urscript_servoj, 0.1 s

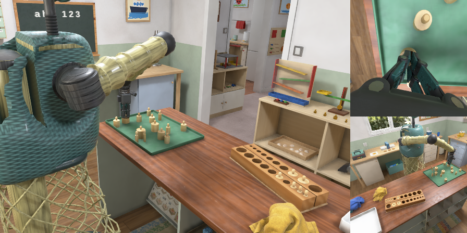R joints 105 -18 58 88 -70 -56 107, 528 371 64, 0 -1 -100, -21 -98 1, 5. Torso joints 694. Base. Camera -284 -1191 727, 57 74 -36, 80 -60 3
servoj([1.8328, -0.3111, 1.0203, 1.5348, -1.2295, -0.9779, 1.8751])
rq_move(244)
set_torso([0.694])
set_base([0.000, 0.000, 0.0000])

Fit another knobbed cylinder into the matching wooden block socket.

servoj([1.8686, -0.2795, 1.0439, 1.5685, -1.2116, -0.9942, 1.8678])
rq_move(255)
set_base([0.000, 0.000, -0.0003])
